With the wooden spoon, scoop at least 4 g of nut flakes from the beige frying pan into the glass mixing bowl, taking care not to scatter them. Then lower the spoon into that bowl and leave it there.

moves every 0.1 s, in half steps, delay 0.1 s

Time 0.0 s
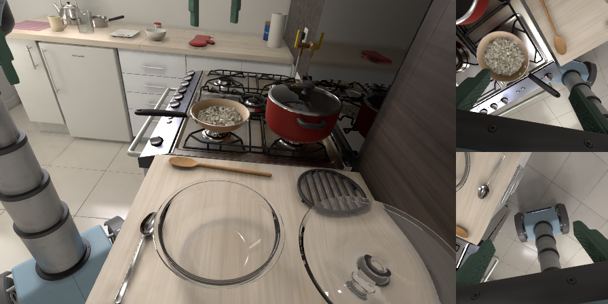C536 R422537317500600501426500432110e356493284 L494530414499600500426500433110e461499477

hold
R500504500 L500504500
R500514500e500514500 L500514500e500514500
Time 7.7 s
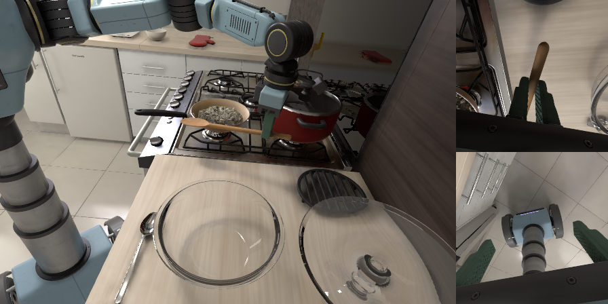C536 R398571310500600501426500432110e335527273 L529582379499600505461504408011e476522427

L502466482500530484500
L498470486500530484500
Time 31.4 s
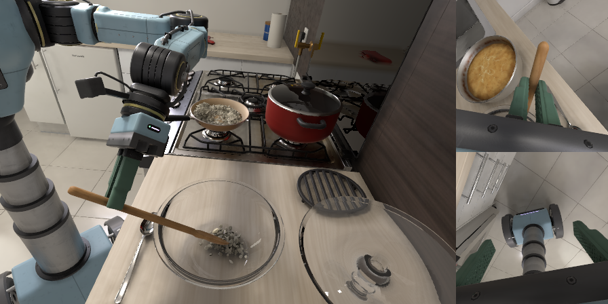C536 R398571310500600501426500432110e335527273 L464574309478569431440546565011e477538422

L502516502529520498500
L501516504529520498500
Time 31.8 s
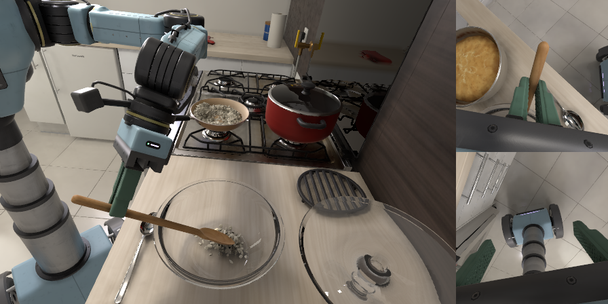C536 R398571310500600501426500432110e335527273 L464578310470582451451531582011e475536411

L503518506528520500500
L503518508526520499500
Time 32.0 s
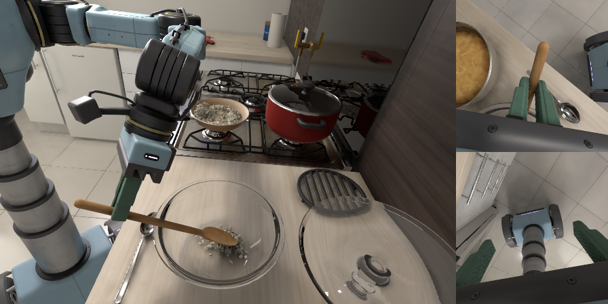C536 R398571310500600501426500432110e335527273 L465580310467587463458522588011e474536405

L503522508524516499500
L507526507520514499500
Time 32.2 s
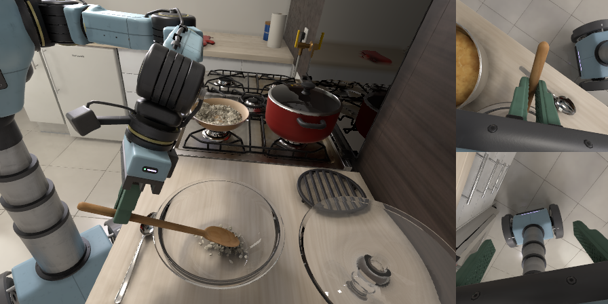C536 R398571310500600501426500432110e335527273 L465582311465590474465513593011e471535399

L508526503516510498500
L506520503512506500500
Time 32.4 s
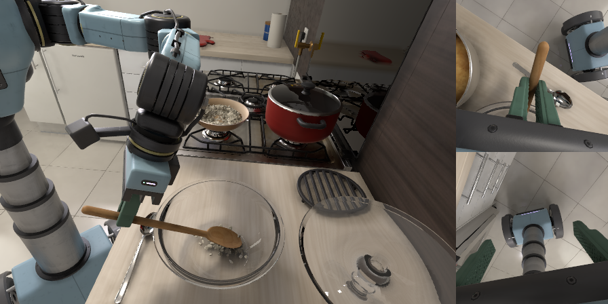C536 R398571310500600501426500432110e335527273 L466585312464592484470505595011e469536394

L504512503
hold
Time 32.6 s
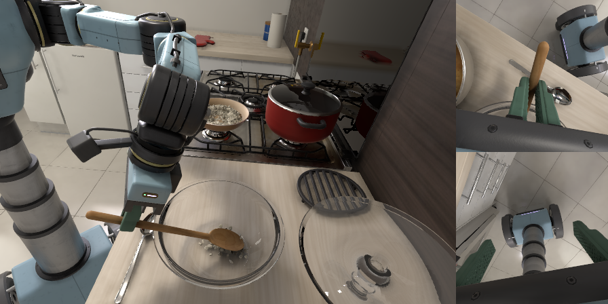C536 R398571310500600501426500432110e335527273 L466586312464592488473501596011e468536391

hold
hold
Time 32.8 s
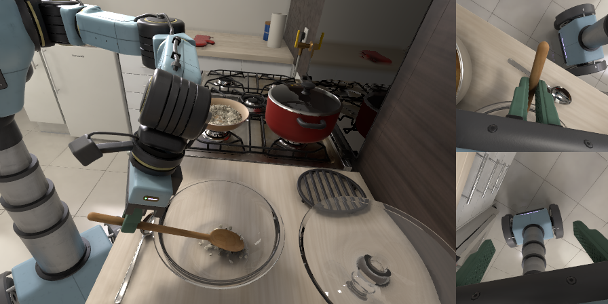C536 R398571310500600501426500432110e335527273 L466587312463592490473500596011e467536390

hold
hold
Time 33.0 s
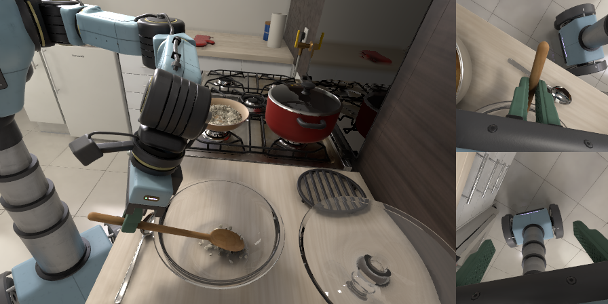C536 R398571310500600501426500432110e335527273 L467588312463593490473500596011e467536390

hold
hold
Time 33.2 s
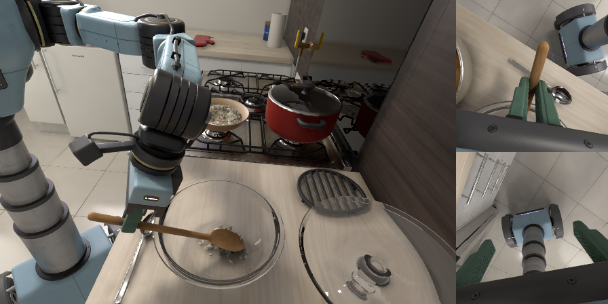C536 R398571310500600501426500432110e335527273 L467587312464593490473500596011e467536390

hold
L500500500500502500511
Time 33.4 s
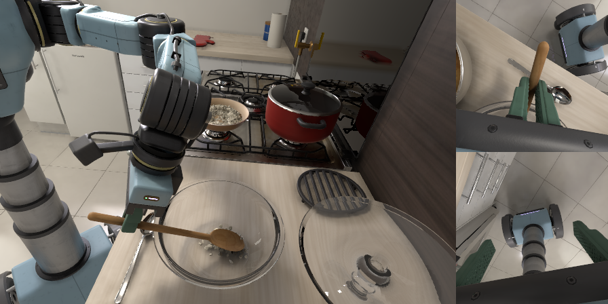C536 R398571310500600501426500432110e335527273 L467587312463593490473500596011e468536391

hold
hold
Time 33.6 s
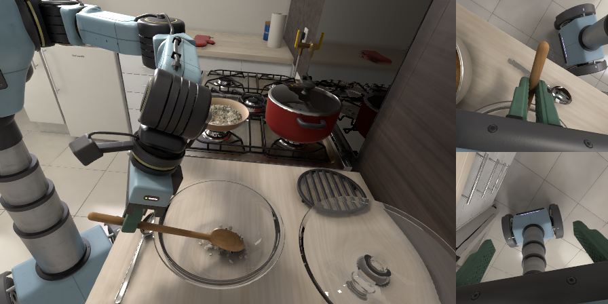C536 R398571310500600501426500432110e335527273 L467587313463592490474500596013e467536390

hold
L500498500
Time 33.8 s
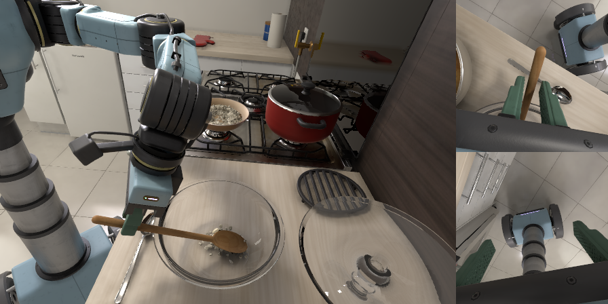C536 R398571310500600501426500432110e335527273 L467587312463592490474500597022e467536390

L500490500
L500478500500500500528
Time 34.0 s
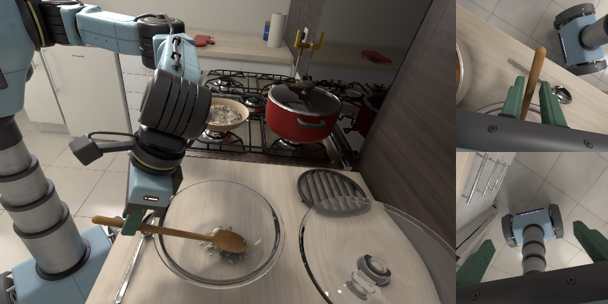C536 R398571310500600501426500432110e335527273 L467587313463593490474500597022e467536390

L502460500e498474500
L504444501e496464497
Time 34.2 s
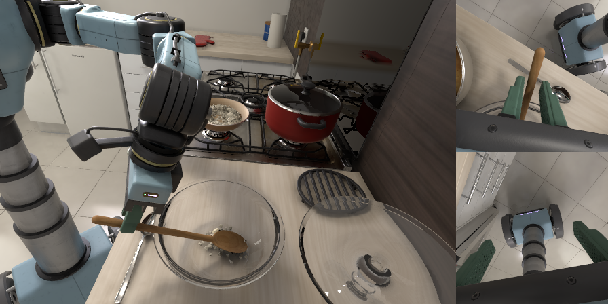C536 R398571310500600501426500432110e335527273 L467585313463593490474500597022e467535390

L506428503
L504420503
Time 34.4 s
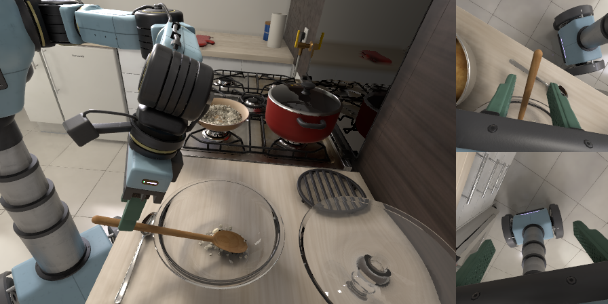C536 R398571310500600501426500432110e335527273 L467581313463593490474500596044e467531390

L504426501
L504438501
